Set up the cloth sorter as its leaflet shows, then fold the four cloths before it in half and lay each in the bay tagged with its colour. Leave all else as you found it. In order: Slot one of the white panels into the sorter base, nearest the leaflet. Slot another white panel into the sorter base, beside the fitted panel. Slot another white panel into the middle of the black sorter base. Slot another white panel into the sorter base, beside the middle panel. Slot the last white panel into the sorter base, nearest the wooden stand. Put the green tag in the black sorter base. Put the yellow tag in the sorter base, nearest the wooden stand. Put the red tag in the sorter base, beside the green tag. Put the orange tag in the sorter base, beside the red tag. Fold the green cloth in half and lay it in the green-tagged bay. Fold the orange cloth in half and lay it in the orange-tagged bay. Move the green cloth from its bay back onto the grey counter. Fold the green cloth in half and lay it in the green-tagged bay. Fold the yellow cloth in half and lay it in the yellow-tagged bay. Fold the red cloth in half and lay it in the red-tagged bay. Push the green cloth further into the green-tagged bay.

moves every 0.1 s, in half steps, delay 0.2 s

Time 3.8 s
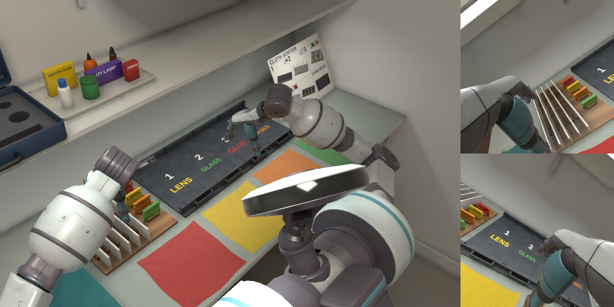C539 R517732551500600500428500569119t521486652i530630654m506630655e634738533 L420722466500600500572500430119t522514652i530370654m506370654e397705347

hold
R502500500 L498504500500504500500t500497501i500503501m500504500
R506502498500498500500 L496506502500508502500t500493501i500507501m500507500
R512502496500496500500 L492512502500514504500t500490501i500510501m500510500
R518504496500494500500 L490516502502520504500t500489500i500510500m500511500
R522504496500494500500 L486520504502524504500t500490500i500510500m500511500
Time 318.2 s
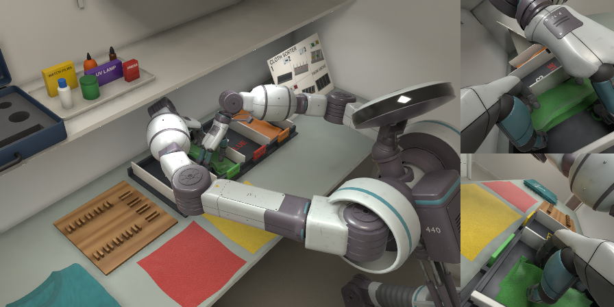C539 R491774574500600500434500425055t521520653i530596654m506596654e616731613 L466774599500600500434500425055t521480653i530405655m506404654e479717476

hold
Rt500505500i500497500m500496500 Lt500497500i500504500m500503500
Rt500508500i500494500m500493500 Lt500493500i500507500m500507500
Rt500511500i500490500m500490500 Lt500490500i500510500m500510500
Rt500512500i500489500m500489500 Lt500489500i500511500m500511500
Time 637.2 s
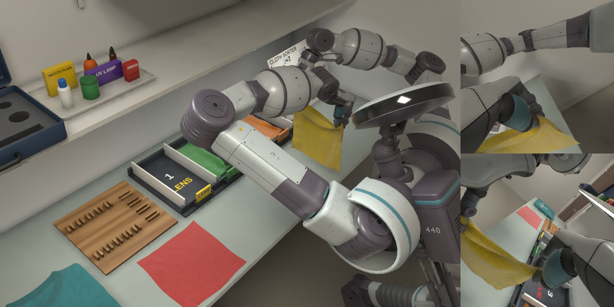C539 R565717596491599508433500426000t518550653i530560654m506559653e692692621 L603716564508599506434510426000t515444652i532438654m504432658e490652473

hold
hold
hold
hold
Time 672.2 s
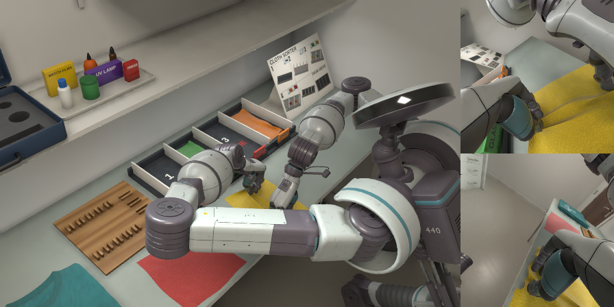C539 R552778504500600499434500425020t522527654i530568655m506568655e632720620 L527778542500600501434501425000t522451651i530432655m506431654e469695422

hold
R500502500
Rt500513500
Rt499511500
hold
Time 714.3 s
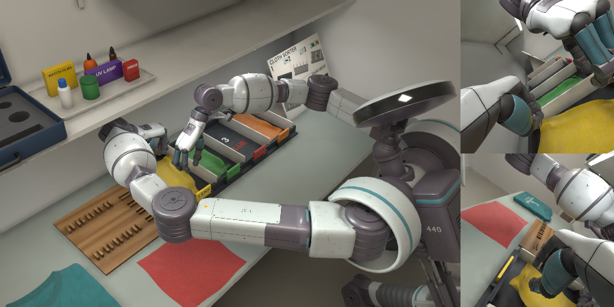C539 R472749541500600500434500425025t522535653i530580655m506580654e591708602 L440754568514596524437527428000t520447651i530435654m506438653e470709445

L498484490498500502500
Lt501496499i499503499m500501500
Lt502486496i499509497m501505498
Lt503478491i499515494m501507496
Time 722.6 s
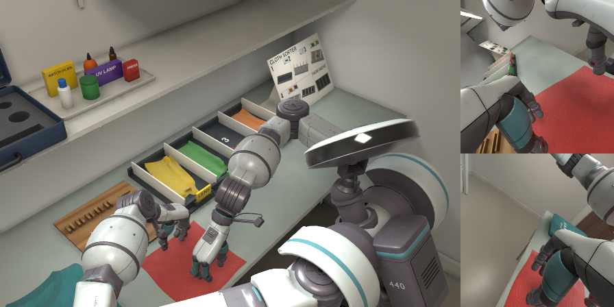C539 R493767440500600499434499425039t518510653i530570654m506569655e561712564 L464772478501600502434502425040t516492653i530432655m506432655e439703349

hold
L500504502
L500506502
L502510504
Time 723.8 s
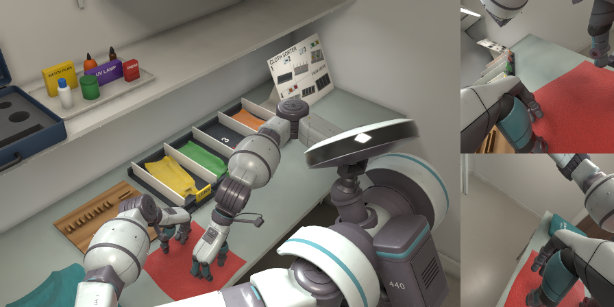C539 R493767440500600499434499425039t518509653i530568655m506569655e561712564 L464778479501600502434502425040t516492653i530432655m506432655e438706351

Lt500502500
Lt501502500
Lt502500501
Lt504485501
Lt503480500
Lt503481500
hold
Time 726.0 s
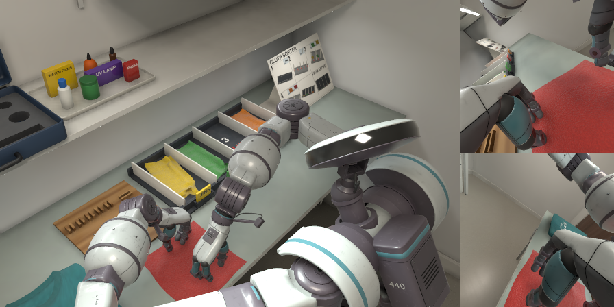C539 R493767440500600499434499425039t518509653i530568655m506569655e561712564 L464778479500600501434501425026t518478654i530432655m506432654e438706351

hold
Lt501493500
hold
hold
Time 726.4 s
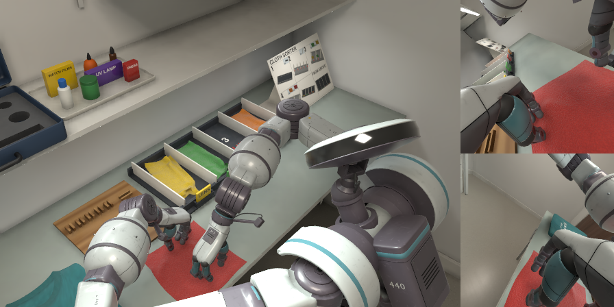C539 R493767440500600499434499425039t518509653i530568655m506569655e561712564 L464778479500600501434501425020t518473655i530432655m506432654e438706351

hold
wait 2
L502498502
L502490502e500490502
L508480508
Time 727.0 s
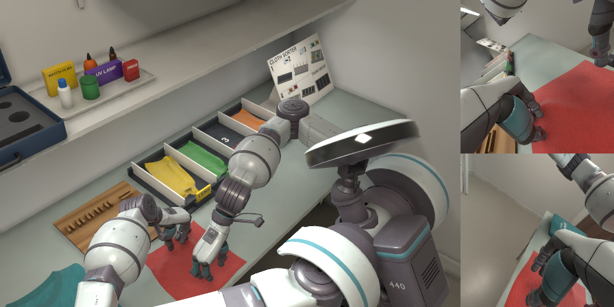C539 R493767440500600499434499425039t518509653i530568655m506569655e561712564 L464778479500600501434501425019t518471655i530432655m506432654e438706351

L512476512
L510484510
hold
hold
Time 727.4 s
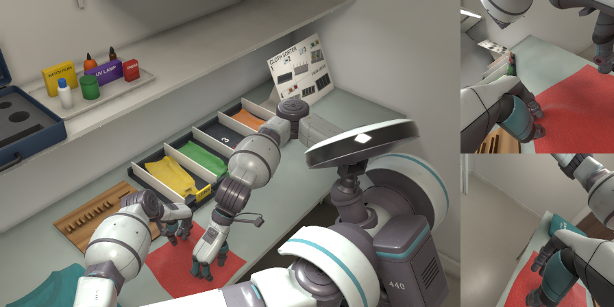C539 R493766440500600499434499425039t518509653i530568655m506569655e561712564 L466774481501600502434502425014t519466655i530432655m506432654e438704352

hold
Lt499510499
Lt498518500
Lt498519500
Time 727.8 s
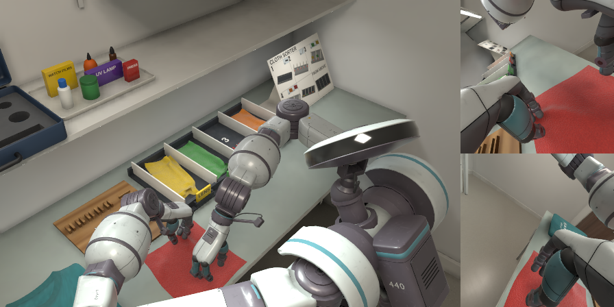C539 R493767440500600499434499425039t518509653i530568655m506569655e561712564 L466774481501600502434502425014t519466655i530432655m506432654e437703353

Lt497520499
Lt498514498
hold
hold
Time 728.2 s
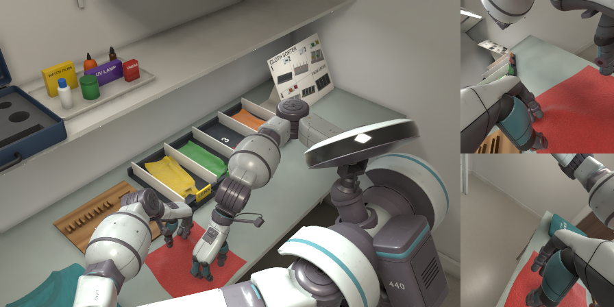C539 R493767440500600499434499425039t518509653i530568655m506569655e561712564 L466774481501600502434502425036t516489654i530432655m506432654e437703353

Lt500501500
Lt500499500
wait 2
L502502500
L502504502
L504506504
L504508504
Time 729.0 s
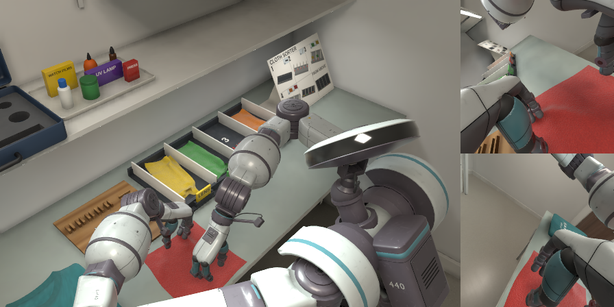C539 R493767440500600499434499425039t518509653i530568655m506569655e561712564 L466774481501600502434502425041t516494653i530432655m506432654e437703353

L504512502
L502514502
L500514500
L498512500
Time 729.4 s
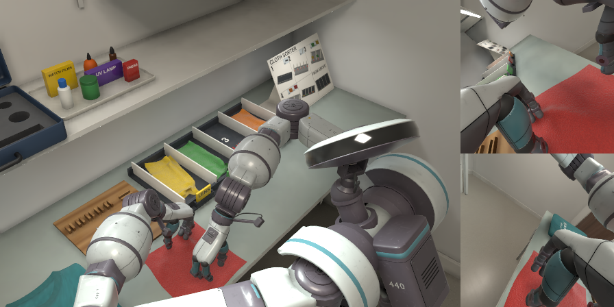C539 R493767440500600499434499425039t518509653i530568655m506569655e561712564 L467775482501600502434502425041t516493653i530432655m506432654e437704354

L500510500
L500506500
L500504500
hold
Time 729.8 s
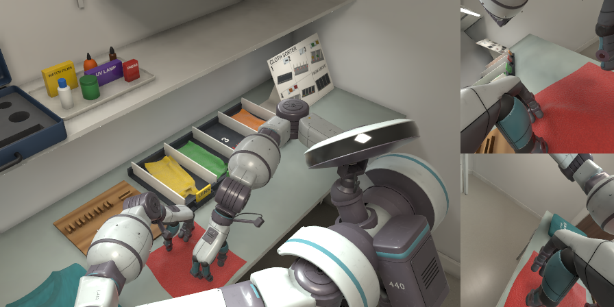C539 R493767440500600499434499425039t518509653i530568655m506569655e561712564 L467778482501600502434502425041t516493653i530432655m506432654e437705354

Lt500501500i499499500
Lt501499501
Lt502497501i499498500
Lt503496501
L500504500t503497501i501500500
Lt504498501
Lt504499501
L502506500t504502500
Lt504505500
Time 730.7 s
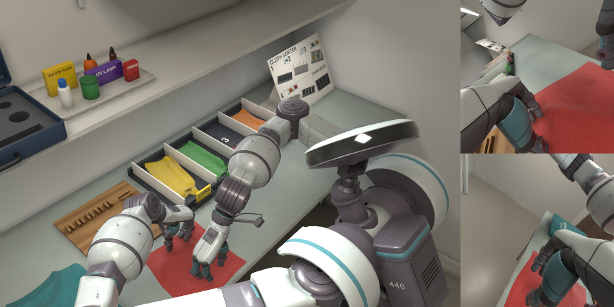C539 R493767440500600499434499425039t518509653i530568655m506569655e561712564 L467778482501600501434501425041t517493654i530431654m506432654e437705355

L502506498500500498500t503494500
Lt504480500
hold
Lt503483500i499501500
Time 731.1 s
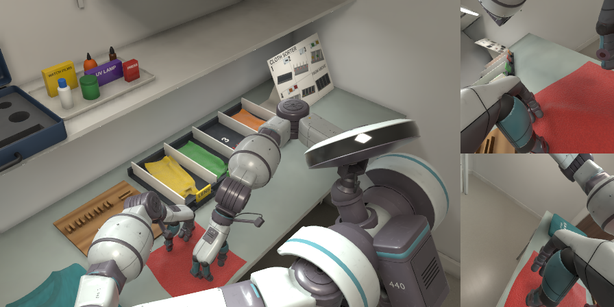C539 R493767440500600499434499425039t518509653i530568655m506569655e561712564 L467778482500600501434501425041t517494654i530431654m506432654e437705355

hold
L502506502i500501500
hold
hold
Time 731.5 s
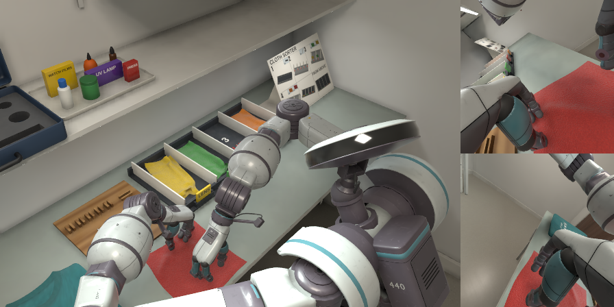C539 R493767440500600499434499425039t518509653i530568655m506569655e561712564 L466778482500600501434501425031t518483654i529432655m506432654e437705355

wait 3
L504506502500500500500
L504506502498500502500
hold
Li500499500
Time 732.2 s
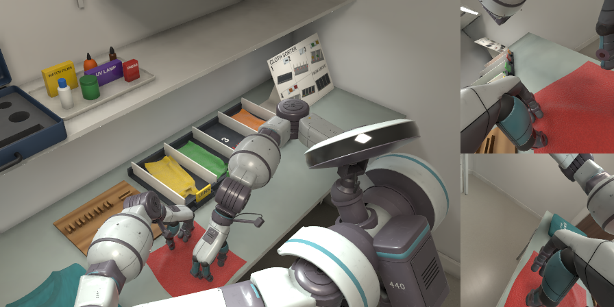C539 R493767440500600499434499425039t518509653i530568655m506569655e561712564 L466778482500600500434500425029t519482654i530432655m506432654e437705355

Li500497501
L502504500i500496501
Lt501489499i500496501
Lt500489501i500495502
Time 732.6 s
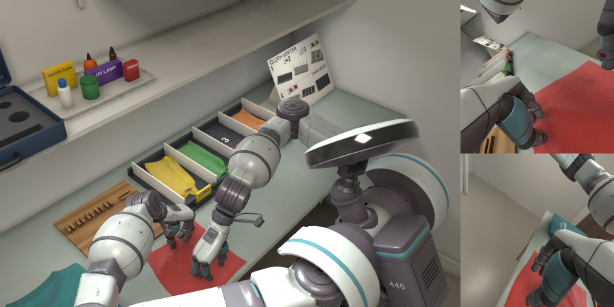C539 R493767440500600499434499425039t518509653i530568655m506569655e561712564 L467778482499600499434499425025t519478654i530433654m506432654e437705356

hold
hold
Li500498500
Li500501499
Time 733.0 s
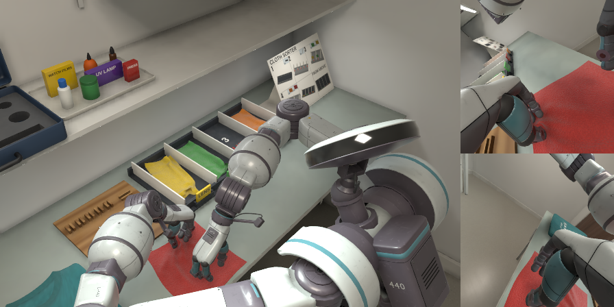C539 R493766440500600499434499425039t518509653i530568655m506569655e561712564 L467778482499600499434499425020t520472655i530430655m506432654e437705355

hold
Li500503499
hold
Li500501500
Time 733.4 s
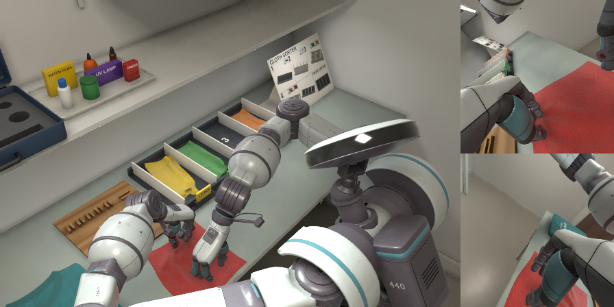C539 R493767440500600499434499425039t518509653i530568655m506569655e561712564 L467778482499600499434498425019t519471655i530431655m506432654e437704356

hold
hold
hold
L502504502500500498500
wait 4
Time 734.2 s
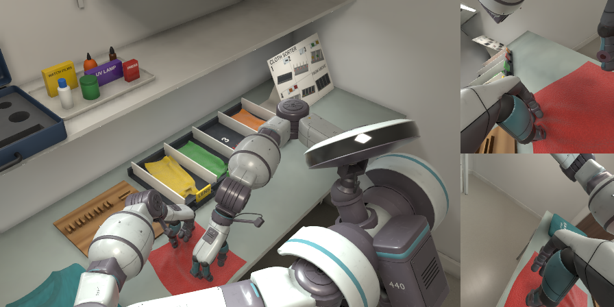C539 R493767440500600499434499425039t518509653i530568655m506569655e561712564 L467778482499600498434498425019t519471655i530432655m506432654e437704356

hold
L500504502500500502500t502484498i500504500m500504500
L500502502498500502500t502482498i500505500m500505500
L502502502496500502500i500506500m500505500
L500502500496500502500t501490499i500506499m500505500
Lt500493499
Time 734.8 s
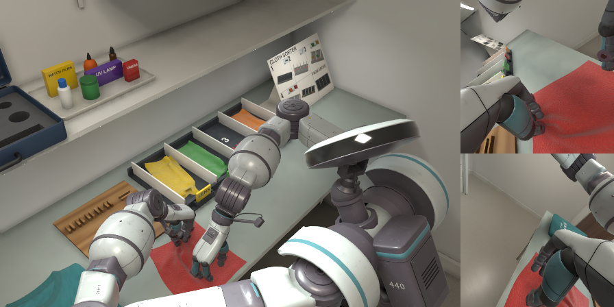C539 R493767440500600499434499425039t518509653i530568655m506569655e561712564 L467778482498600497434496425002t521458654i530435655m506435655e436704357

L500502500500500502500t500494499
Lt501487496i499509497m501505498
L498502500t502478492i499515494m501508496
Lt503470488i499521491m501510494
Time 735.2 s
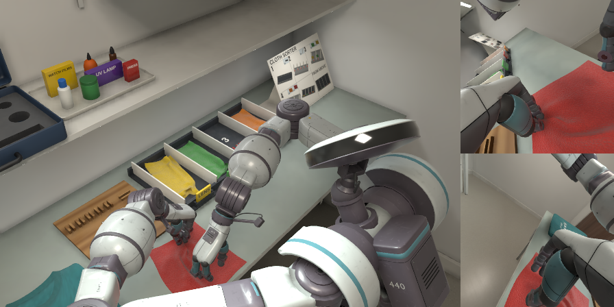C539 R493766440500600499434499425039t518509653i530568655m506569655e561712564 L467778482496600496434495425000t521455654i530436655m505438655e436704358

Lm501509495
hold
hold
hold
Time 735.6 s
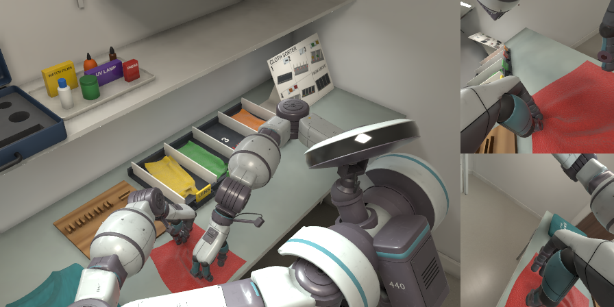C539 R493767440500600499434499425039t518509653i530568655m506569655e561712564 L467778482496600496434494425000t519454654i526436655m506440654e436704358

hold
L498500498
L498496498502500498500
L498490498
L496484494502500498500
L494482490502500498500
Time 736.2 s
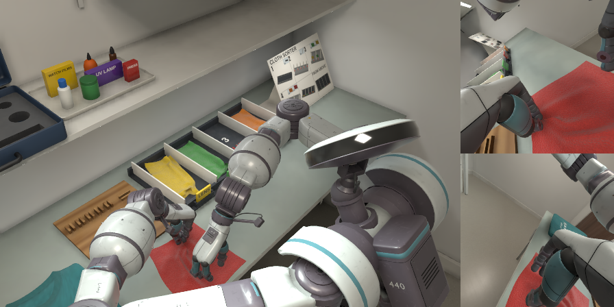C539 R493767440500600499434499425039t518509653i530568655m506569655e561712564 L467777482497600496434495425000t519454654i526436655m506440654e436704357

L492484486502500498500
L490486484502500498500e506494478
L488488482502500498500e506490478
L486490482
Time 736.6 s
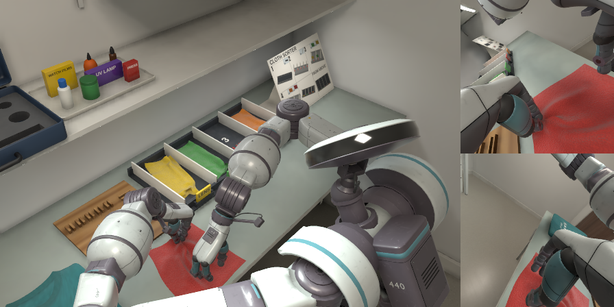C539 R493767440500600499434499425039t518509653i530568655m506569655e561712564 L466774480498600498434497425000t518454654i526436655m506440654e437703354

L486492482500500498500
L488490484
L490494486500500498500
L492496490
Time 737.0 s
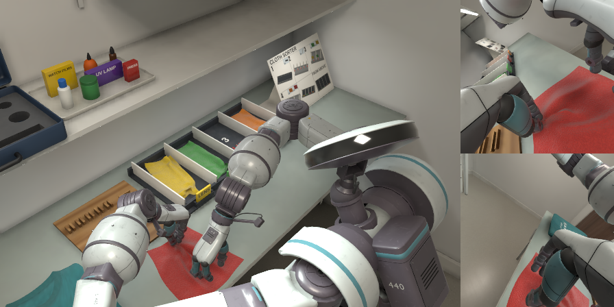C539 R493766440500600499434499425039t518509653i530568655m506569655e561713564 L463772476499600499434499425000t518454654i526436655m506440654e439702349

L494498492
hold
hold
L500500500
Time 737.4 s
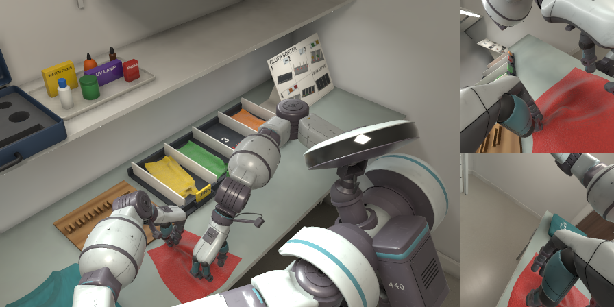C539 R493767440500600499434499425039t518509653i530568655m506569655e561713564 L461771474500600500434500425000t518454654i526436655m506440654e440702346

hold
L500500500502500500500
R500504500
R498508500
R496514500
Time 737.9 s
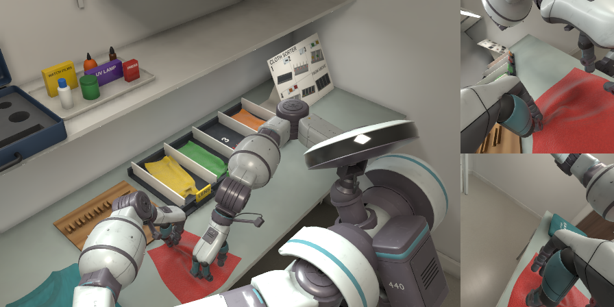C539 R493767440500600499434499425039t518509653i530568655m506569655e561713564 L461771474500600500434500425000t518454654i526436655m506440654e440703346

R496518500
R496522500e500506498
R496524500
R496526500
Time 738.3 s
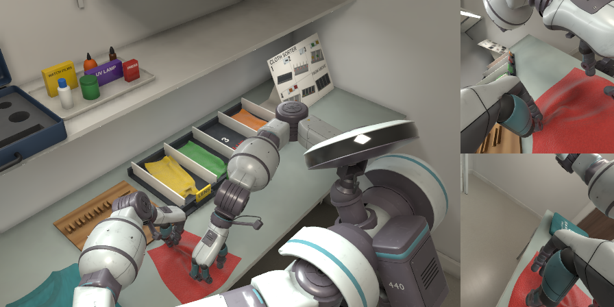C539 R492770440500600499434499425039t518509653i530568655m506569655e561715564 L461771474500600500434500425000t518454654i526436655m506440654e440703345

R496528498
R496522500
R498520500
R502516500
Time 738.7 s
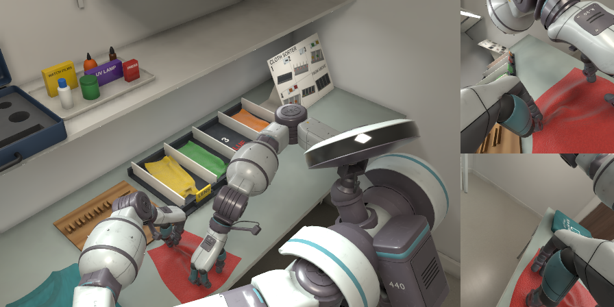C539 R491775440500600499434499425039t518509653i530568655m506569655e560717563 L461771474500600500434500425000t518454654i526436655m506440654e440702346

R502512500
hold
hold
R500504500502500500500
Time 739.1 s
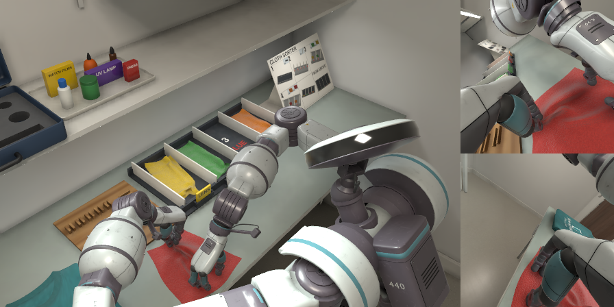C539 R491778440500600499434499425039t518509653i530568655m506569655e561720563 L461771474500600500434500425000t518454654i526436655m506440654e440702346

Rt503521500
Rt501517501
Rt502520500i500501500
Rt502521498
Rt501522498
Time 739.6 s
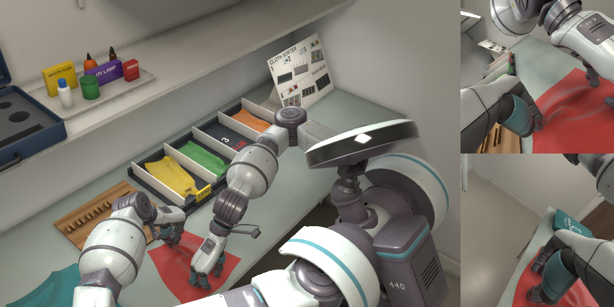C539 R491778440500600500434499425029t519519654i530568655m506569655e560719563 L461771474500600500434500425000t518454654i526436655m506440654e440702346

Rt501522497
Rt501521496
Rt502521495
Rt504515497
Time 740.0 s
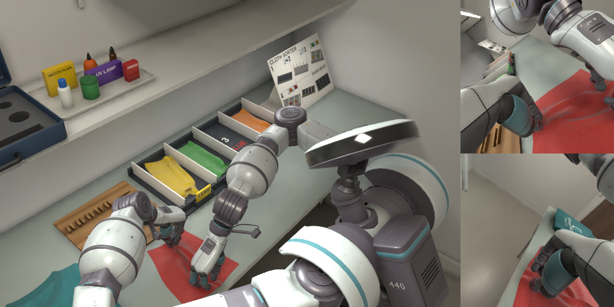C539 R491778440500600500434500425011t520537653i530568654m506569655e560719563 L461771474500600500434500425000t518454654i526436655m506440654e440702346

Rt505511498
Rt504508499
Rt503506499
hold
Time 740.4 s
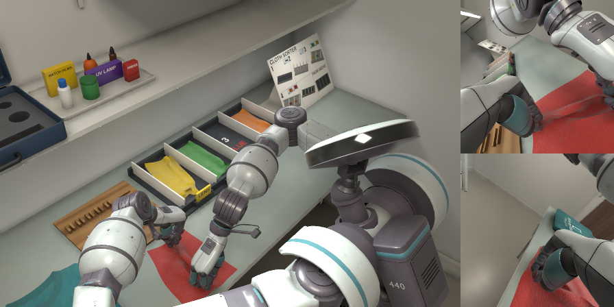C539 R491778440500600500434499425000t522554650i530568654m506569655e560719563 L461771474500600500434500425000t518454654i526436655m506440654e440702346

Rt503505498
hold
Rt500488502
Rt501485502
Rt500485502
Rt499484502
Rt498483501
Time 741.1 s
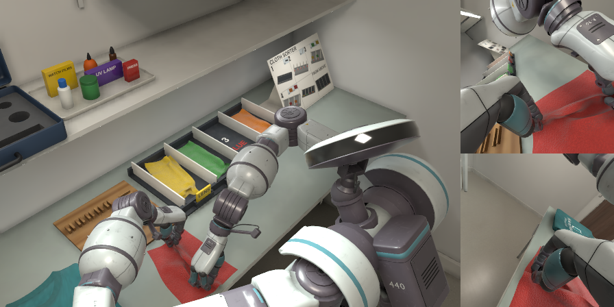C539 R491778440499600499434499425001t522547652i530568654m506569655e560719563 L461771474500600500434500425000t518454654i526436655m506440654e440702345

Rt498483501
Rt498482500
Rt498479500
Rt498479499
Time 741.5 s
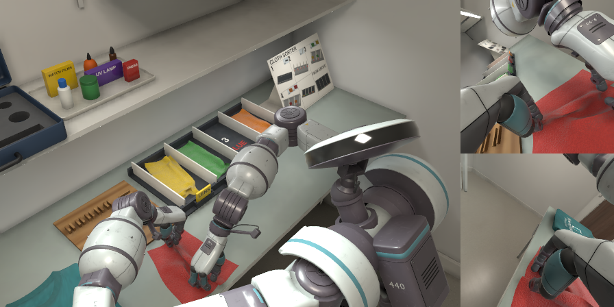C539 R491778440500600500434499425016t521532653i530567654m506568655e560719563 L461771473500600500434500425000t518454654i526436655m506440654e440702345

hold
Rt500503500
Rt501512500
Rt501513501
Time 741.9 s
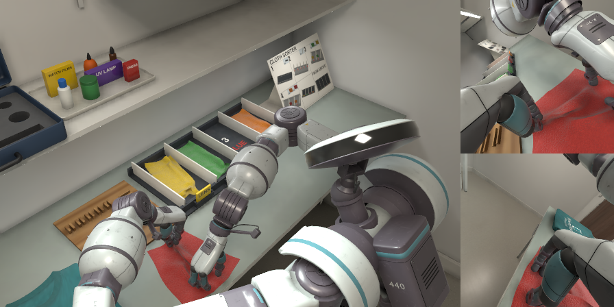C539 R491778440500600499434499425038t519509653i530568654m506568655e560719563 L461771474500600500434500425000t518454654i526436655m506440654e440702346

Rt501508500
hold
Rt501505500
Rt500503500
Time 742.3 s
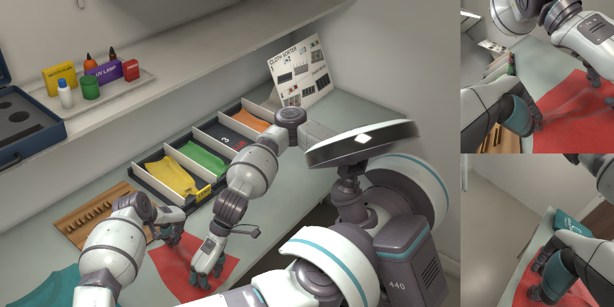C539 R491778440500600499434499425028t519520653i530568654m506568655e560719563 L461771474500600500434500425000t518454654i526436655m506440654e440702346

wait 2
Rt502513500
hold
Rt502515500
Rt502516498
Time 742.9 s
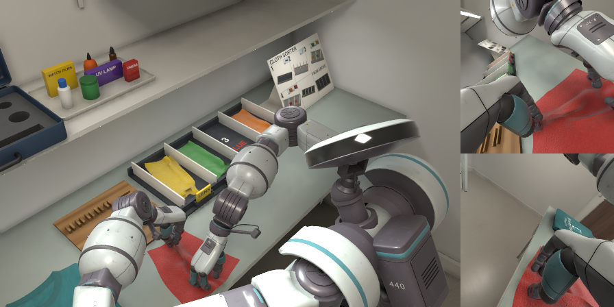C539 R491778440500600500434499425025t520523653i530568654m506568655e560719563 L461771474500600500434500425000t518454654i526436655m506440654e440702346

Rt503518497
Rt503520496
Rt501505499
Rt499494501
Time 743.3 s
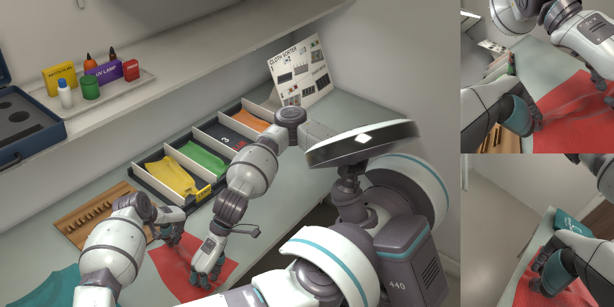C539 R491778440500600500434500425010t522538653i530568654m506568655e560719563 L461771474500600500434500425000t518454654i526436655m506440654e440702346

Rt498490502
hold
Rt499495501
hold
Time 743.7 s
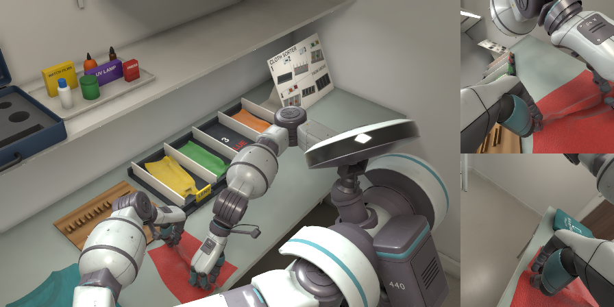C539 R491778440500600500434499425007t522540653i530567654m506568654e560719563 L461771474500600500434500425000t518454654i526436655m506440654e440702345

Rt498489500
Rt498483501
Rt498480501
Rt498479500
Rt499479499
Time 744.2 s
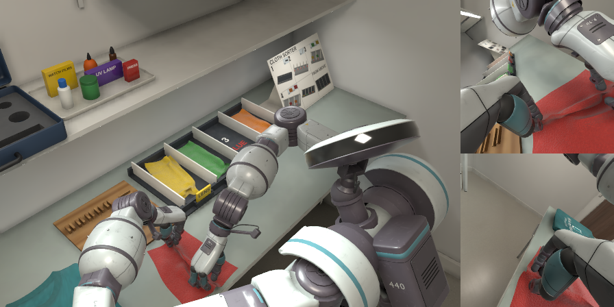C539 R491778440500600500434499425017t520530653i530567654m506568655e560719563 L461771474500600500434500425000t518454654i526436655m506440654e440702345

Rt500482499
Rt499495499
R500504502t499506500
Rt499509501
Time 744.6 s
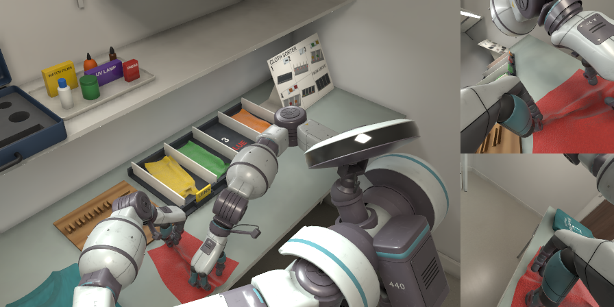C539 R491778440500600500434499425040t520507653i530567654m506568655e560719563 L461771474500600500434500425000t518454654i526436655m506440654e440702346

Rt500507501
hold
hold
hold
